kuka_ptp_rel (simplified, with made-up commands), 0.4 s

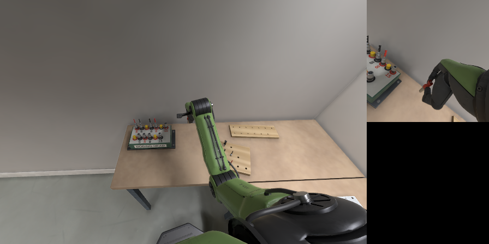R joints 24 6 101 -83 8, 605 -204 200, 8 -1 -100, 99 -14 8, 2, tips 17 34 107, 19 57 108, 6 45 63, -10 43 56. Torso joints 823. Base. Head -17 49. Camera 125 -23 755, 63 -20 -75, -30 -96 0

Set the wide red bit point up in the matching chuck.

PTP_REL {A1 7.63, A2 -8.26, A3 -12.90, A4 5.21, A5 -10.98}
GRIP(0.2)
